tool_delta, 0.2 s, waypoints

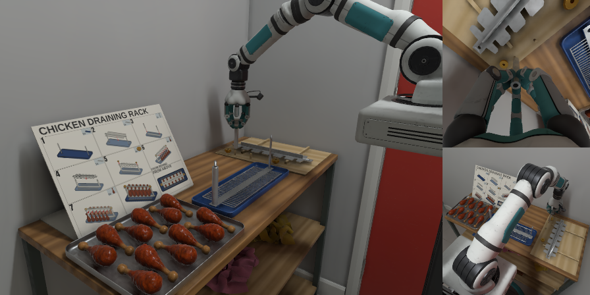R 71 310 1292, 0 100 0, -66 0 -76, 12, tips 0 -15 147, 13 -5 147, 7 11 146, -8 11 147, -14 -5 146. Base. Camera 1234, 1 30 95, 100 -2 0

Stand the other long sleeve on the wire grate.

R533509467500500488489t500510495i486506491m493491493r509487491l513505492 B500500500
